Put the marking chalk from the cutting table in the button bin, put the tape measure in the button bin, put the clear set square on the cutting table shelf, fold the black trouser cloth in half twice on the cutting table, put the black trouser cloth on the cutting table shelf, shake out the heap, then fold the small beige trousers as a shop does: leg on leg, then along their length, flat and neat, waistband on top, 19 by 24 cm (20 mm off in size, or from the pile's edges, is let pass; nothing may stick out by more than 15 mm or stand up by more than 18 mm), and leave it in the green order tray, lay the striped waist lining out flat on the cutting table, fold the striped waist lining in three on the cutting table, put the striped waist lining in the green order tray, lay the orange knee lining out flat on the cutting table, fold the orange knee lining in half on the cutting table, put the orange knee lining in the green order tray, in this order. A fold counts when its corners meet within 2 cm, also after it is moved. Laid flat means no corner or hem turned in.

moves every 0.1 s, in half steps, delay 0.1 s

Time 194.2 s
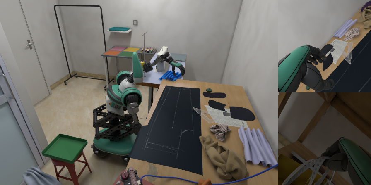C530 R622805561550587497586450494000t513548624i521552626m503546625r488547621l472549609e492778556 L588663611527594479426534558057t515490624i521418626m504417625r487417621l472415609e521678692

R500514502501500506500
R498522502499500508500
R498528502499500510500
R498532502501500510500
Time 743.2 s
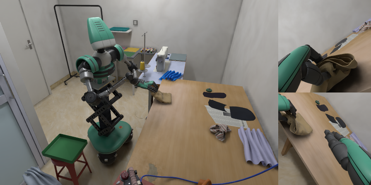C530 R508686560508600501598492520030t555604574i527643597m505653602r482645598l460623585e408676529 L539707614565574484428567517009t515469625i518444626m505446626r487452622l472451609e479687712

L526458495504500516500
L527460493504500516500
L529462493503498514500r501504498
L531464493503500514500
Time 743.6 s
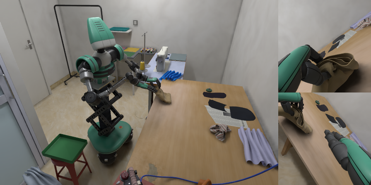C530 R508685560508600501598492519030t555604574i527643597m505653602r482645598l460623585e408676529 L544698613555583487420556520009t515469625i518444626m505446626r487452622l472451609e484684709

L531464493503500514500i502519493
L531464493503500514500e530482479
L531464493503500514500m500511495e530480477
L532464495503500514500t502466486
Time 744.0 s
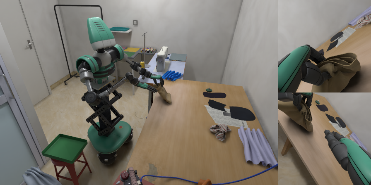C530 R508686560508600501598492519030t555604574i527643597m505653602r482645598l460623585e408676529 L551691611546588489415547521008t517470625i526446626m505446627r487452622l472451609e490681704

L531464493501500514500
L529466493503500514500m500512494
L531464493503500514500
L531464493503500514500
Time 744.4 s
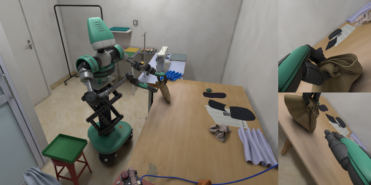C530 R508685560508600501598492519030t555604574i527643597m505653602r482645598l460623585e408676529 L556684610538592491411539522008t518470625i527447626m504446627r487452622l472451609e495678698

L533466492503500514500t501465486
L533466492503500514500
L531466493503500512500
L531464493501500512500i493517493
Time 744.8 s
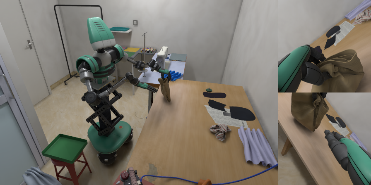C530 R508685560508600501598492519030t555604574i527643597m505653602r482645598l460623585e408676529 L564677608527596494407527523008t518470625i527447626m503447626r487452621l472451609e499673691

L529464493503500514500
L517458494503500514500
L506456499503500512500m502511495
L500462500501500508500
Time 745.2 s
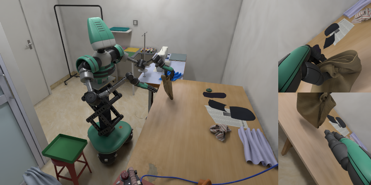C530 R508686560508600501598492519030t555604574i527643597m505653602r482645598l460623585e408676529 L568669607517598496404518524008t518471626i529448626m503447626r487453621l472451609e504667683

L500472500501500506500
L500484500
hold
hold
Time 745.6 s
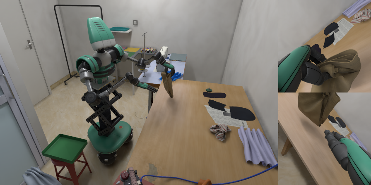C530 R508685560508600501598492520030t555604574i527643597m505653602r482645598l460623585e408676529 L568664607514599496404514524008t518471626i529448626m504447627r487453621l472451609e505663680

hold
hold
hold
hold
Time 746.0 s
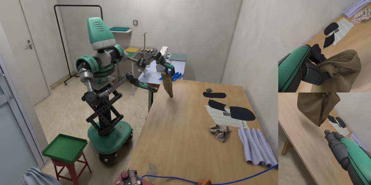C530 R508685560508600501598492519030t555604574i527643597m505653602r482645598l460623585e408676529 L568664607514599496404514524008t518471626i529448626m504447627r487453621l472451609e505663681

hold
hold
hold
hold
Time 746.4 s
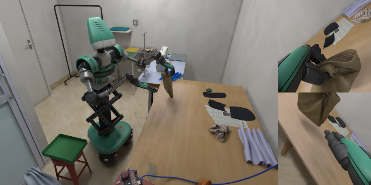C530 R508686560508600501598492520030t555604574i527643597m505653602r482645598l460623585e408676529 L568664607514599496404514524008t518471626i529448626m504447627r487453621l472451609e505663681

hold
hold
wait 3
B500500498
B500500494
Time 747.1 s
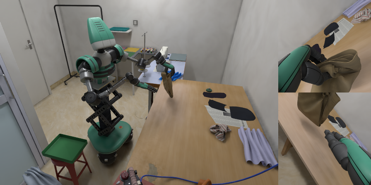C530 R508686560508600501598492519030t555604574i527643597m505653602r482645598l460623585e408676529 L568664607514599496404514524008t518471626i529448626m504447627r487453621l472451609e505663681

B501501488
B501501481
B502501474
B502501468
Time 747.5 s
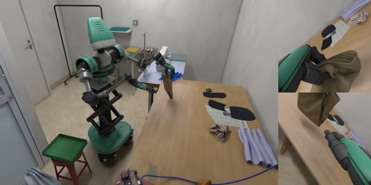C530 R505686556508600501598492515030t555604574i527643597m505653602r482645598l460623585e405676529 L567664600514599496405514528008t518471626i529448626m504447627r487453621l472451609e507663677

B502502463
B502502457
B503502451
B503502446
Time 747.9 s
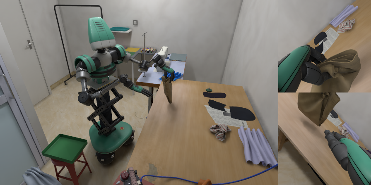C530 R496685545508600500600492504030t555604574i527643597m505653602r482645598l460623585e394676530 L563664581513599494409514539008t518470626i529448626m504447627r487453621l472451609e512663666

B503503441
B504503436
B504503432
B504503429
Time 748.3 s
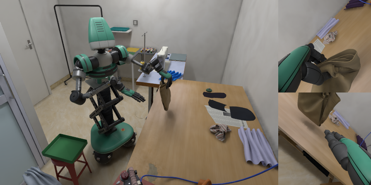C530 R479685530508600498599492486030t555604574i527643597m505653602r482645598l460623585e377676533 L552664553512599492417514554008t519470626i529448626m504447627r487453621l472451609e517663647

B504503425
Lt500464486 B505503422
B505503419
B505503417
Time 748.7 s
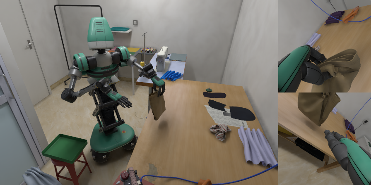C530 R458685517508600497594492467030t555604574i527643597m505653602r482645598l460623585e357676542 L535664526510599490429514569007t519470626i529448626m504447627r487453621l472451609e518663622

Lm501512494 B505503415
B505504414
B505504413
Lt499464485i491517493 B505504413
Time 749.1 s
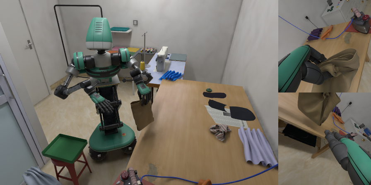C530 R425686506507600495581492442030t555604574i527643597m505653602r482645598l460623585e337676556 L501664494507599488452514586007t520470626i529447626m504448627r487453621l472451609e513663594

B506503413
B506503414
Lt499463485i490518493m501512494 B505503415
B504504417
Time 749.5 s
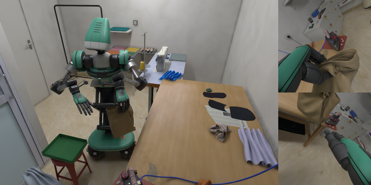C530 R393686505505600493563492423030t555604574i527643597m505653602r482645598l460623585e321676576 L463664473503599486475514596007t520470626i529447626m503448627r487453621l472451609e500663567

B505504419
Li496522491m503512494 B505503421
B505503424
B504503428
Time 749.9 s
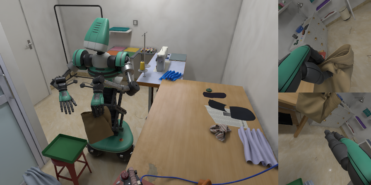C530 R365685512503600492543492410030t555604574i527643597m505653602r482645598l460623585e311676598 L425664464500599486499514599007t520468626i521444627m503449627r488454621l472451609e483663546

Lt499464485 B504503432
B504503436
B503503440
B503502445
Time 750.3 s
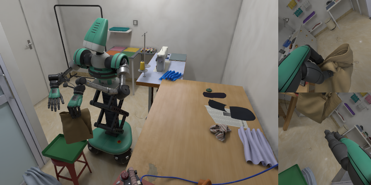C530 R342685522502600492524491403030t555604574i527643597m505653602r482645598l460623585e307676617 L392664463497599486519514597006t522468626i519444627m505449627r488455621l472451609e465663532

B503502450
B503502456
B502502462
B502501468
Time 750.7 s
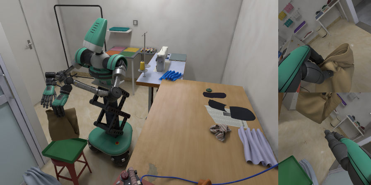C530 R328686532501600492510491401030t555604574i527643597m505653602r482645598l460623585e306676632 L368664467495599487533514594006t522468626i519444627m505449627r488455620l472451609e449663524

B501501473
B501501480
B501501486
B501500493
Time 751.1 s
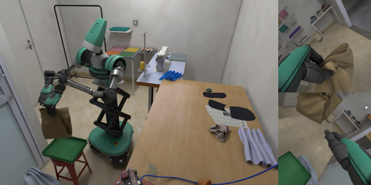C530 R321685538500600491503491400030t555604574i527643597m505653602r482645598l460623585e307676641 L357664470494599487539514591006t522468626i519444627m505450626r488455620l472451609e441663521

hold
hold
hold
hold
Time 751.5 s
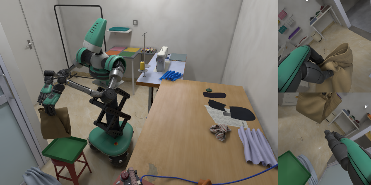C530 R320686538500600492502492400030t555604574i527643597m505653602r482645598l460623585e307676642 L356664470494599487540514591006t522468626i519444627m505450626r488455620l472451609e439663520

hold
hold
hold
hold
